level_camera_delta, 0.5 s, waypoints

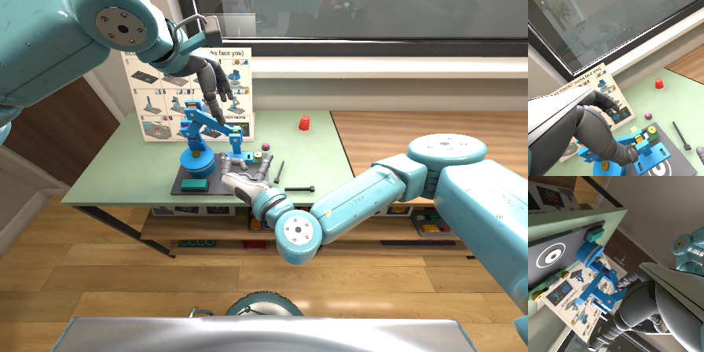R -45 307 281, 4 9 99, -100 -1 4, 68, tips 15 -11 123, 15 101 125, 6 44 75. L -89 220 354, 25 97 0, 1 0 -100, 75, tips 15 -2 124, 24 -92 126, 6 -91 126. Base. Camera 1274, 0 80 59, 100 0 0

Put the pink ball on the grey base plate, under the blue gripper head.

R578516556482520502477t500516501i500483500m500500501 L500492500t500500500i500500500m500500500 B500500500
